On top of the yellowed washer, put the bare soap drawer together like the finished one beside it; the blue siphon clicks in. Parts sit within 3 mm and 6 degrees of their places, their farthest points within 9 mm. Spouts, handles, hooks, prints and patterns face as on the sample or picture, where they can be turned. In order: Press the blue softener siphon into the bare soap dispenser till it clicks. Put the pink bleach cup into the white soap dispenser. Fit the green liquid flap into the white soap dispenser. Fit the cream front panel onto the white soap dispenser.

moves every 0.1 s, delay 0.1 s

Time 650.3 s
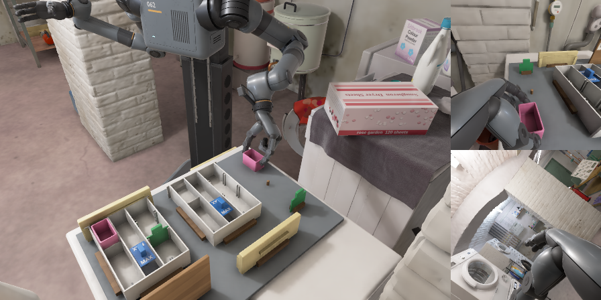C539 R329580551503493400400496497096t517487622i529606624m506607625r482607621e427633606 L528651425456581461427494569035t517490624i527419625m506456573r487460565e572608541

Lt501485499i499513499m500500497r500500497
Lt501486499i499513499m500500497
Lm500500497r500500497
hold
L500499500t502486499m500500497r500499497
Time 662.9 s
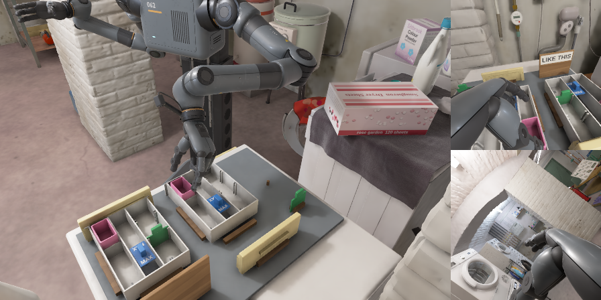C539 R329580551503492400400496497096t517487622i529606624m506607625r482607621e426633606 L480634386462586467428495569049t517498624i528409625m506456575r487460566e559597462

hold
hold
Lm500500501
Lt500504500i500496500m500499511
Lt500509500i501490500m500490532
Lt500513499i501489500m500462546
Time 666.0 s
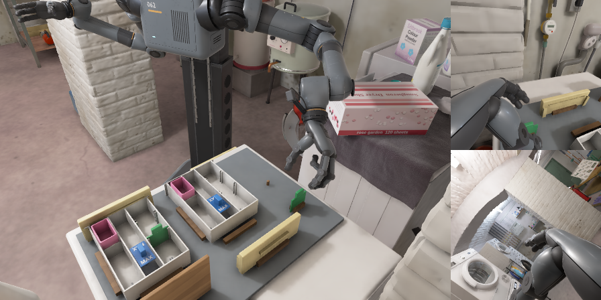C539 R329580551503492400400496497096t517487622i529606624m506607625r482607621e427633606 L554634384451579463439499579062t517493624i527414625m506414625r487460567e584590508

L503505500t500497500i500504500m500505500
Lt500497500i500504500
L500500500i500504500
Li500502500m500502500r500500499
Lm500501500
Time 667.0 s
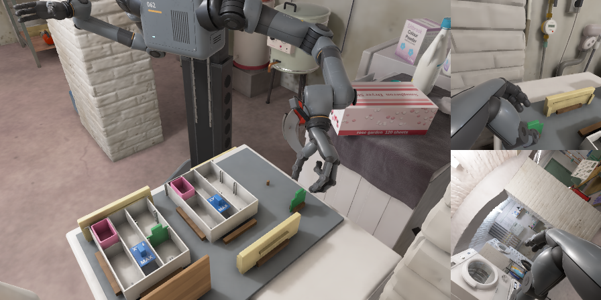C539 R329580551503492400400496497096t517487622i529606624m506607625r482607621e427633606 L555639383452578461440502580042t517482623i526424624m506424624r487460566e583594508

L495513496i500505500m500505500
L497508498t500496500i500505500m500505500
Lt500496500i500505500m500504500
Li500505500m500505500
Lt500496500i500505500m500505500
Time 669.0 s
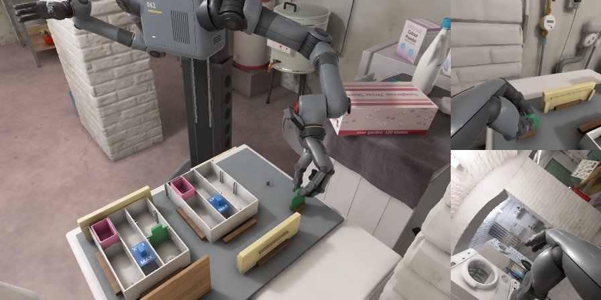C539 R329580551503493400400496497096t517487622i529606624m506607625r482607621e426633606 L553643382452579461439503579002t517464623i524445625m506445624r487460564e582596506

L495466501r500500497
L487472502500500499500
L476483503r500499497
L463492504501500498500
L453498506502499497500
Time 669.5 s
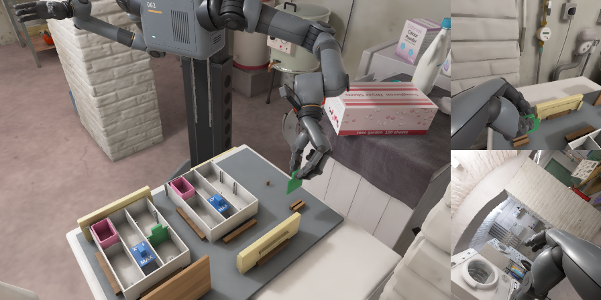C539 R329580551503492400400496497096t517487622i529606624m506607625r482607621e426633606 L547628383453579461439503579002t517464623i524445625m506445624r487459559e584590506

L447500507502499497500r500499498
L445499508502499498500e493504476
L445499508502499498500e491502471
L452500506501500498500
L462500505501500498500
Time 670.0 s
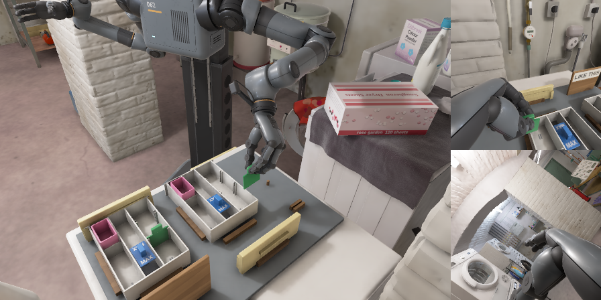C539 R329580551503493400400496497096t517487622i529606624m506607625r482607621e427633606 L519628387458582462437504578002t517464623i524445625m506445624r486458557e581591493

L473501504
L486505503501500499500
L494506502
hold
hold
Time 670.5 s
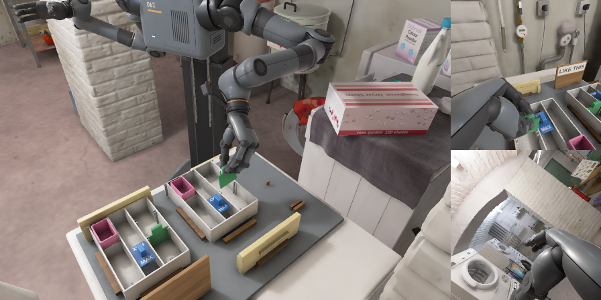C539 R329580551503493400400496497096t517487622i529606624m506607625r482607621e427633606 L506630388460584463437504578002t517464623i524445625m506445624r486458556e577590485

hold
L500502499501500502500
L500505499502500502500
L499507498502500501500
L498508498500500501500
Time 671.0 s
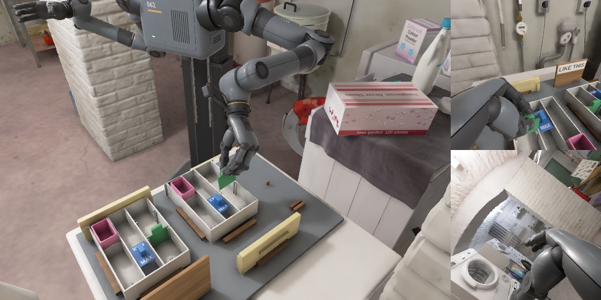C539 R329580551503492400400496497096t517487622i529606624m506607625r482607621e427633606 L506631388458584465437502578002t517464623i524445625m506445624r486458556e577591485

L500509500498500503500
L503509503496500505500
L504508504495500506500
L504507503496499505500
L502504501
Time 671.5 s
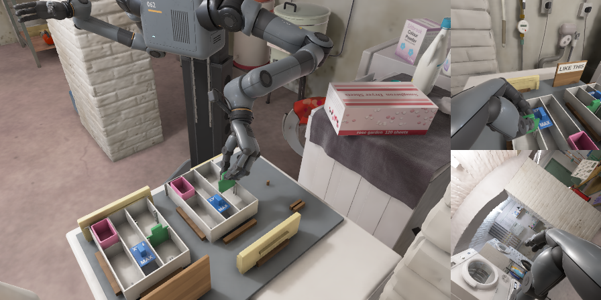C539 R329580551503492400400496497096t517487622i529606624m506607625r482607621e427633606 L507635389452578460437501578002t517464623i524445625m506445624r486458556e578594489

hold
hold
hold
L500504501
L500509501
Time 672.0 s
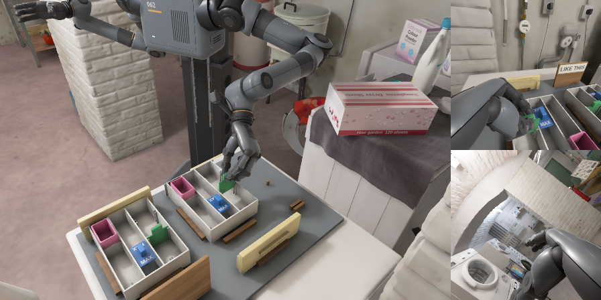C539 R329580551503492400400496497096t517487622i529606623m506607625r482607621e427633606 L507636389452577459437501577002t517464623i524445625m506445624r486458556e578596491

L501513500
L500513499
L500513500
L500511500
L500509500
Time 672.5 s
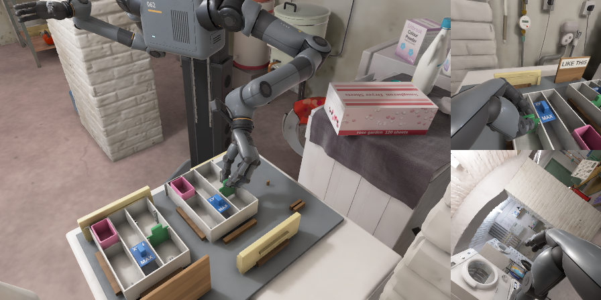C539 R329580551503493400400496497096t517487622i529606624m506607625r482607621e427633606 L507643389452577459437501577002t517464623i524445625m506445624r486458556e577598491

L500507500
L500506500
L500506500
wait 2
L500504500
L500502500t502480492i499512495m500509496
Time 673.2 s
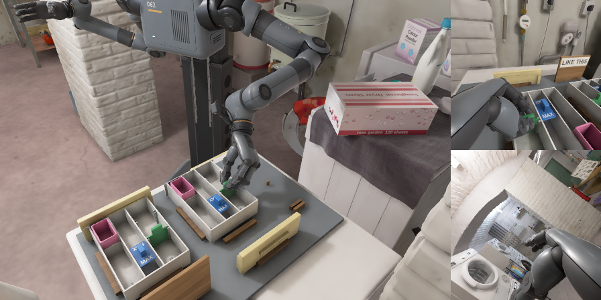C539 R329580551503492400400496497096t517487622i529606624m506607625r482607621e427633606 L507644389451577459437502577002t517463623i524445625m506445624r486458556e577599491

Lt501493498i500504499m500503499
Lt500501500i500499500m500499500
L500502500t500501500i500499500
Lt500502500i500498500m500498500
Lt500502500i500498500m500498500
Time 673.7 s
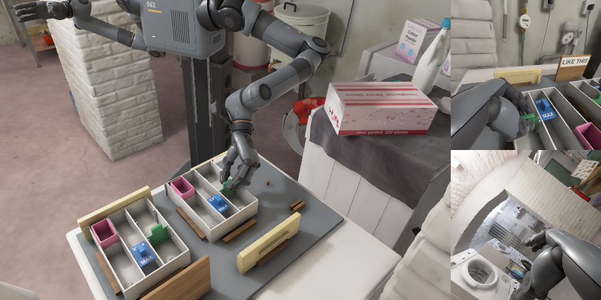C539 R329580551503492400400496497096t517487622i529606624m506607625r482607621e427633606 L507644389452577459437501577006t517465623i524443625m506443624r486458556e577599491

Lt500505500i501492500m500494500r500501502
Lt500507500i501491500m500492500r500501505
Lt500505500r500502506
Lr500501506
Lr500501505
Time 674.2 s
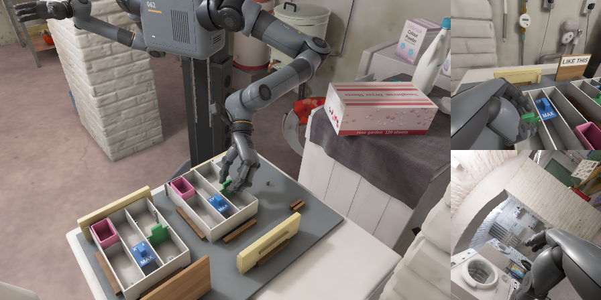C539 R329580551503492400400496497096t517487622i529606624m506607625r482607621e427633606 L507644389452577459437501577021t517472623i525434625m506435624r487460562e577599491

L500498500r500500504
L500496500
L500492500
L500487500t500503500i500498499m500497500
L501481498501501499500t500505500i500496499m500495500
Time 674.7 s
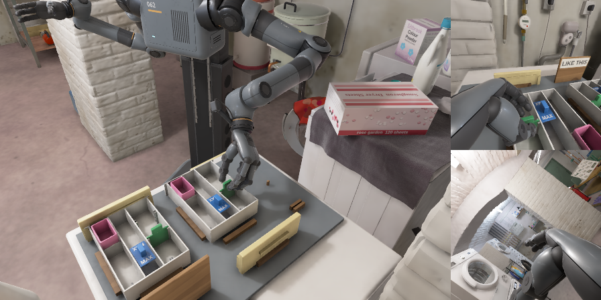C539 R329580551503493400400496497096t517487622i529606624m506607625r482607621e427633606 L507642389452577459437501577022t517472623i525433625m506434624r487460566e577598491

L503479495502501498500i500496500e502489494
L507485488504500495500
L511492479506500492500
L515496469508500490500
L518498463510500487500
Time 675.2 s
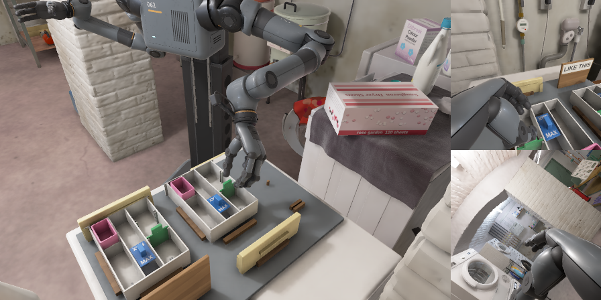C539 R329580551503492400400496497096t517487622i529606624m506607625r482607621e427633606 L511634382459584466437501578031t517477623i526429625m506429624r487460566e577591485

L520497460511500485500e480494464
L521497459512500485500e475501464
L521498459512500485500e471503464
L520498460511500486500
L517498464510500487500
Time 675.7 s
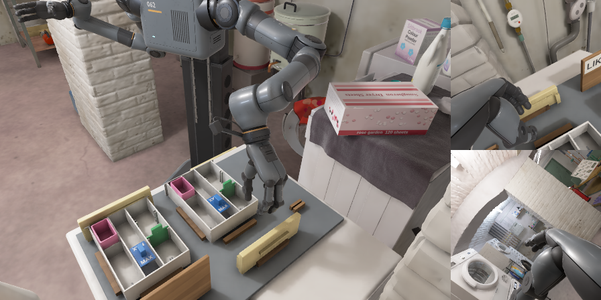C539 R329580551503493400400496497096t517487622i529606624m506607625r482607621e427633606 L523633360484598487438500578032t517477623i526429625m506429624r487460566e565588465

L515499469508501488500
L511499478505501491500
L506499488503500495500
L503500495
hold
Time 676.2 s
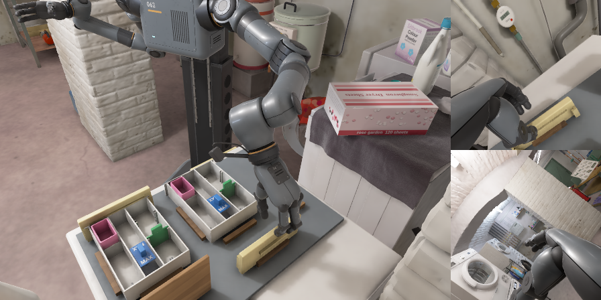C539 R329580551503493400400496497096t517487622i529606624m506607625r482607621e427633606 L530633348499600500438500579032t517477623i526429625m506429624r487460566e551587452

hold
hold
L500506500
L500513500
L500519500
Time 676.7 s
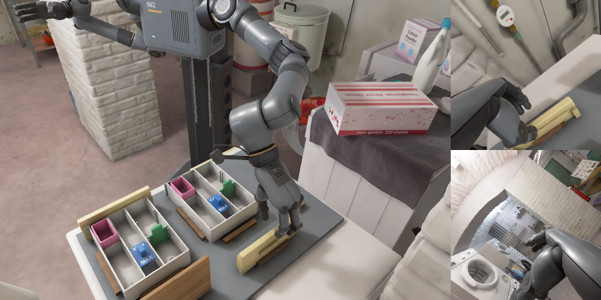C539 R329580551503492400400496497096t517487622i529606624m506607625r482607621e427633606 L530635348499600499438500579032t517477623i526429625m506429624r487460566e550588452

L500521500t500498500i500503500m500502500
L500518500t500495500i499505500m500504500
L500512500i499506500m500504500
L500506500i499506500m500504500
Lt500497500i499506499m500504500
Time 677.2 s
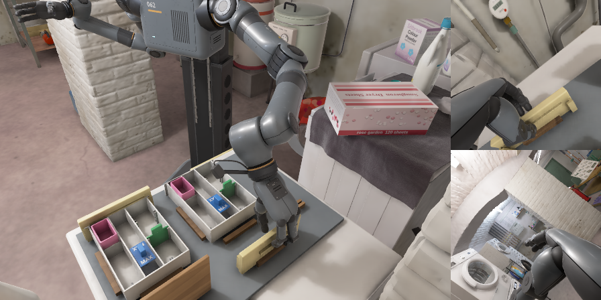C539 R329580551503493400400496497096t517487622i529606624m506607625r482607621e427633606 L530644348499600499438500579023t517473623i525434625m506433624r487460566e549591452

Li499506499m500504500
Lt500497500i500505500m500505500
Lt500497500m500505500
Lt500496500i500499500m500505500
Lt500496500m500505500
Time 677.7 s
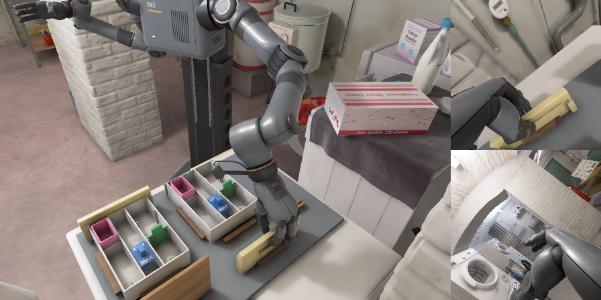C539 R329580551503493400400496497096t517487622i529606624m506607625r482607621e427633606 L530644348499600499438501579013t517470623i525441625m506440624r487460566e549591452

Lt500501500i500501500m500500499
Lt501490497i499507498m500504497r500500499
Lt502480493i499512496m500509495r500500497
L500499500t503472489i499514494m500513494
L500494500r500500497
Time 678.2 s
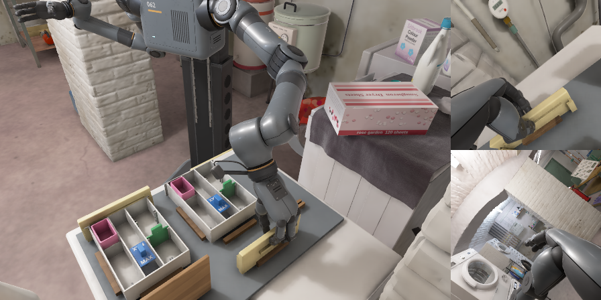C539 R329580551503493400400496497096t517487622i529606624m506607625r482607621e427633606 L530644348499600499438500579009t517467623i525442624m506442623r487460565e549591452

L500485500i499514495r500500497
L500472500r500500497e502494499
L499462501501499500500r500500497
L498461503502497500500
L496466504502493502500r500499497
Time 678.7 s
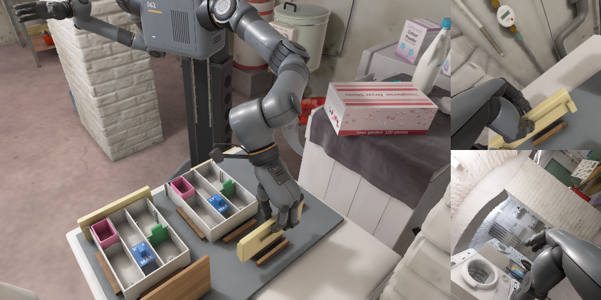C539 R329580551503492400400496497096t517487622i529606624m506607625r482607621e427633606 L530631348499600500437500578008t516467623i524442624m506442624r487460560e550588451

L492478508504486504500
L489489513507479506500
L486496517507473509500t504475490r500499499e486493490
L483499520506468510500e489488492
L483500522505466510500e492489494
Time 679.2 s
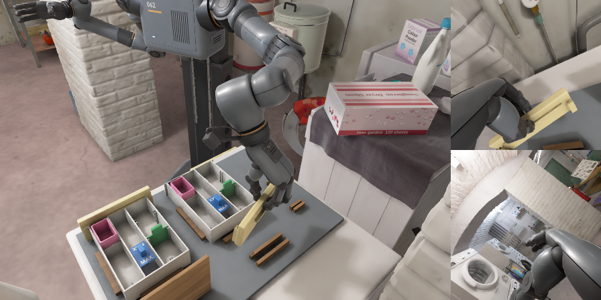C539 R329580551503493400400496497096t517487622i529606624m506607625r482607621e427633606 L523622355486599506414484549008t516467623i524442624m506442624r487458557e545583447

L483500523503466509500e495494496
L483500523502466508500e497499498
L482500523501466508500e500497499
L481501523500467506500e503495501
L481501523500467505500e504492501
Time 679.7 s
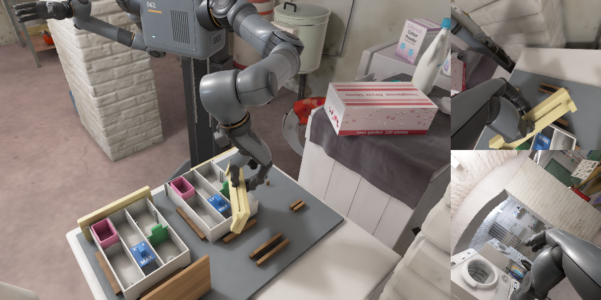C539 R329580551503493400400496497096t517487622i529606624m506607625r482607621e427633606 L513622368469595494406468488008t516467623i524442624m506442624r487458557e544579446

L480500524500466504500e503491500
L480500524500466502500e502491500
L479500523500466501500e501490500
L479500523501466500500e499490499
L479500523502466499500e497491498
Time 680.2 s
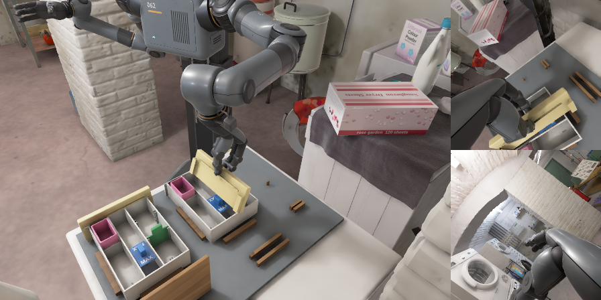C539 R329580551503493400400496497096t517487622i529606624m506607625r482607621e426634607 L502622380476594474433465435008t516467623i524442624m506442624r487458557e545575446

L478501522503466499500e495492497
L478501522504467499500e494494496
L478500521506466499500
L478500521507466500500
L479501520509466500500
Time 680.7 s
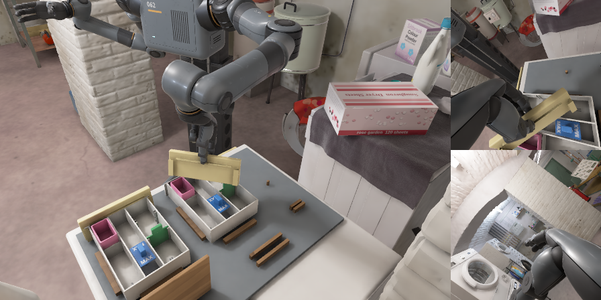C539 R329580551503492400400496497096t517487622i529606624m506607625r482607621e427633606 L491622392497596472486472405008t516467623i524442624m506442624r487458557e542572445

L480501520510466501500
L480500519511467503500
L482500519511469505500
L484501517510472505500
L488507513508477505500
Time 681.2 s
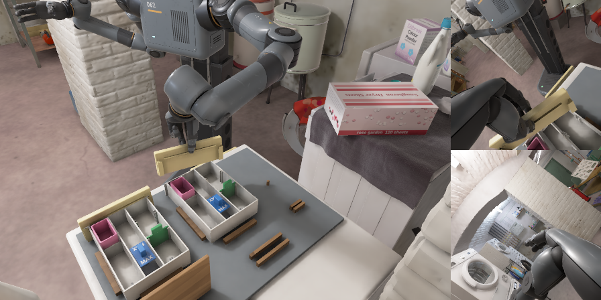C539 R329580551503493400400496497096t517487622i529606624m506607625r482607621e427633606 L481623403504600493545492411008t516467623i524442624m506442624r487458557e543577445

L492514508505484504500
L497516504503492502500
L499514501
L499508500500500501500m500511495r500499499
hold
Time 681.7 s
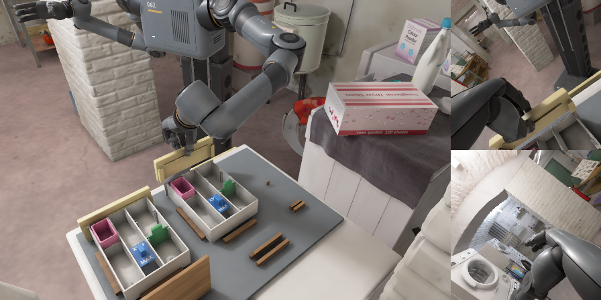C539 R329580551503493400400496497096t517487622i529606624m506607625r482607621e427633606 L478629406501600500562500422008t516467623i524442624m506442624r487458557e547581448

hold
hold
L501500501
L502501501500500499500
L502500501
L501500502500501499500
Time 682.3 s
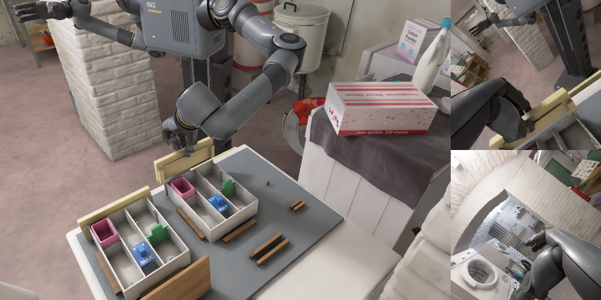C539 R329580551503493400400496497096t517487622i529606624m506607625r482607621e427633606 L478630406501600500562500422008t516467623i524442624m506442624r486457556e547582448

L500503501
L500506500
L501506499
L502504498
L501504499
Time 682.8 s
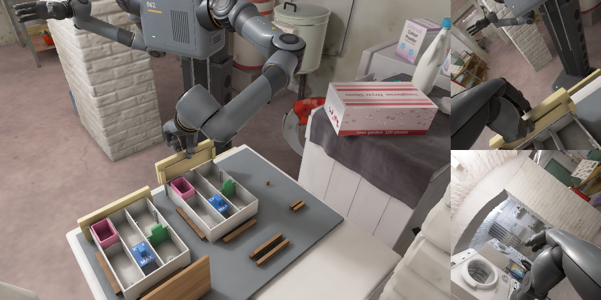C539 R329580551503493400400496497096t517487622i529606624m506607625r482607621e427633606 L478632407502600500561499421008t516467623i524442624m506442624r486457556e547582448

L500506500
hold
L501504500
hold
hold
L501508499
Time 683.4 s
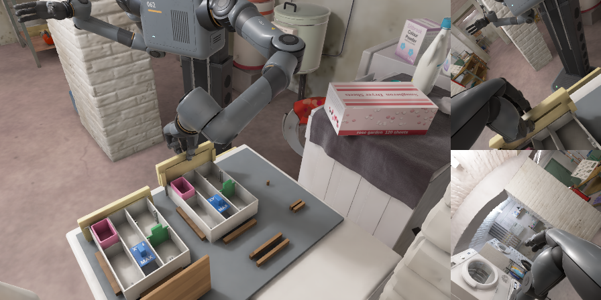C539 R329580551503492400400496497096t517487622i529606624m506607625r482607621e427633606 L478633407501600500562499421008t517467623i524442624m506442624r486457556e547583448

L501513499
L501519499t504475490i499515494
L502523498
L503526498
L503525498
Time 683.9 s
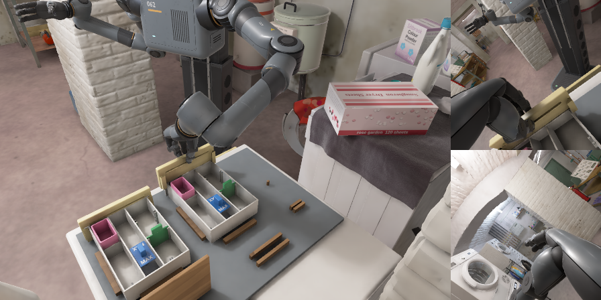C539 R329580552503492400400496497096t517487622i529606624m506607625r482607621e427633606 L478637407501600500561499421008t517466623i524442625m506442624r486457556e546584448

L502522498
L502520498
L502517499
L502514499
L502512499
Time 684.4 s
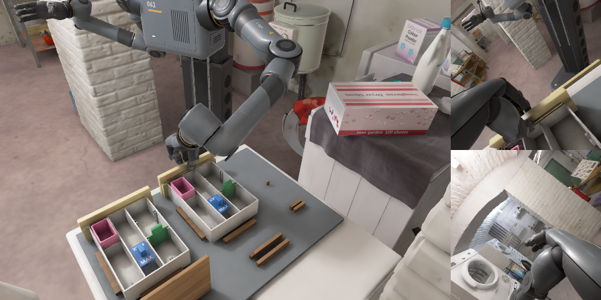C539 R329580551503492400400496497096t517487622i529606624m506607625r482607621e427633606 L478643406501600500562499421008t517466623i524442624m506442624r486457556e545587448

hold
hold
hold
L501512499
L501513499
L501513499
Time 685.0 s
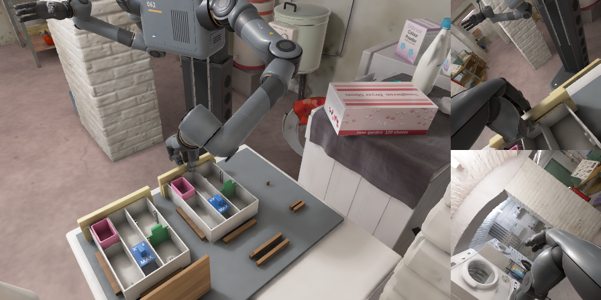C539 R329580551503492400400496497096t517487622i529606624m506607625r482607621e427633606 L478644406501600500562499421008t517466623i524442624m506442624r486457556e545587448

hold
L501507499
L501502500t502481493i499511496m500509496
L501501500t501493498i500504499m500503499
L501501500t500501500i500499500m500499500
L501501500t500501500
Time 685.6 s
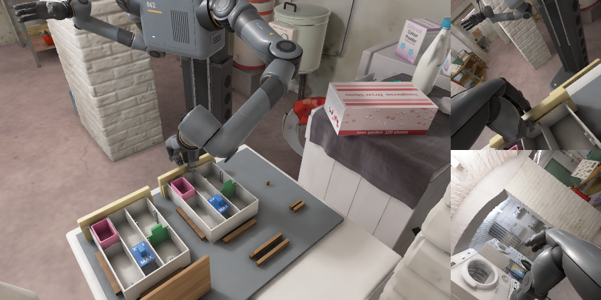C539 R329580551503493400400496497096t517487622i529606624m506607625r482607621e427633606 L478644406502600500561499421009t517467623i525441625m506441624r486457556e546587448

Lt500502500i500499500m500499500
Lt500502500i500498500m500498500
Lt500506500i501493500m500494500r500501502
Lt500508501i501491500m500492500r500501505
L500500500t501508501i501494500m500494500r500501505
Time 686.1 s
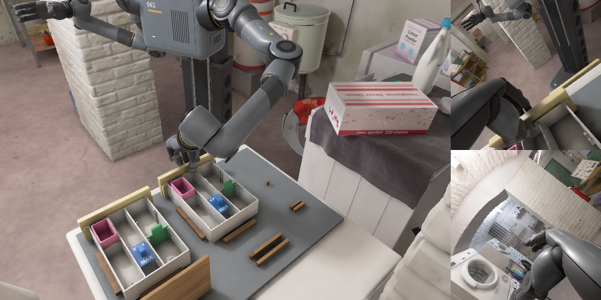C539 R329580551503493400400496497096t517487622i529606624m506607625r482607621e427633606 L479644406502600500561499421019t516472623i525436625m506436624r486458557e546587449

Lt500502501r500501505
Lt500499500r500501505
L500498500r500501504
L500496500t500501500i500498500m500498500r500501503
L500492500t500506500i501493500m500493500
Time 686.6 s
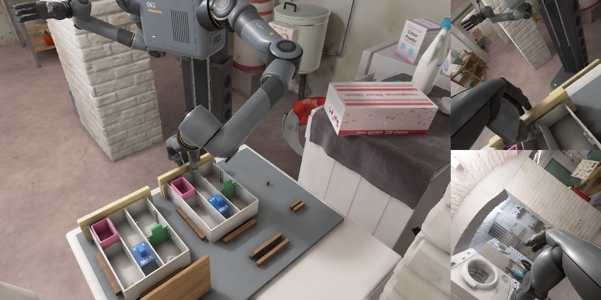C539 R329580551503493400400496497096t517487622i529606624m506607625r482607621e427633606 L479643406502600500561499421027t517475624i525432625m506432624r487459565e546587449

L500487500t500502500i500498500m500498500r500500501
L501476502t500506500i501494500m500494500
L504467504t500510500i501491500m500490500
L512464509t500515500i501485500m500485500
L520467515t500518500i502483500m500483500
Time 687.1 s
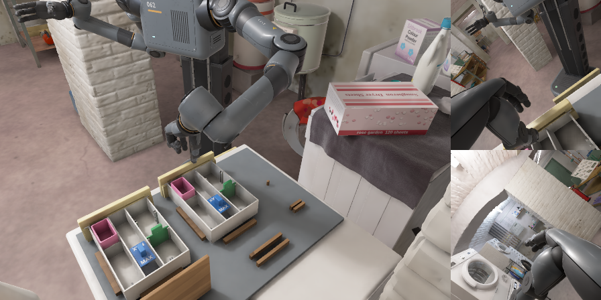C539 R329580551503493400400496497096t517487622i529606624m506607625r482607621e427633606 L480631408501600500561499421047t517484624i526421625m506421625r487460566e548582449

L528475522t500518500i501485500m500483500
L533482526t500513500i501488500m500488500
L532487525501500500500
L528491522
L519494515
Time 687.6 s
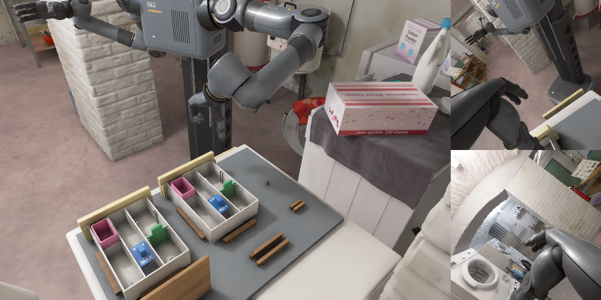C539 R329580551503492400400496497096t517487622i529606624m506607625r482607621e427633606 L496620420502600500562499421088t516505624i528401625m506402625r487460566e563569460

L511496508
L506499503
L502500501
hold
hold
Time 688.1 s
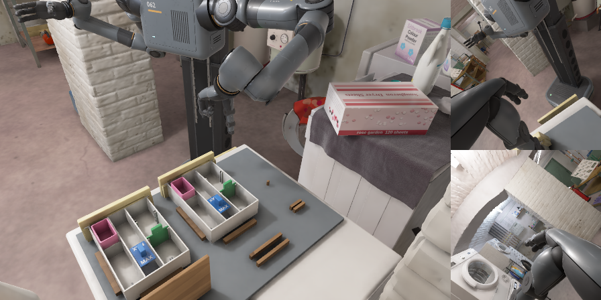C539 R329580551503492400400496497096t517487622i529606624m506607625r482607621e427633606 L501618423502600500561499421088t516506624i528401625m506401625r487460566e567562466

hold
hold
hold
hold
hold
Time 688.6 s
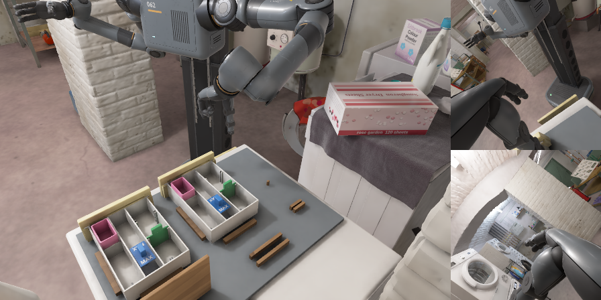C539 R329580551503493400400496497096t517487622i529606624m506607625r482607621e427633606 L500618423502600500561499421088t516506624i528401625m506401625r487460566e567563466

done
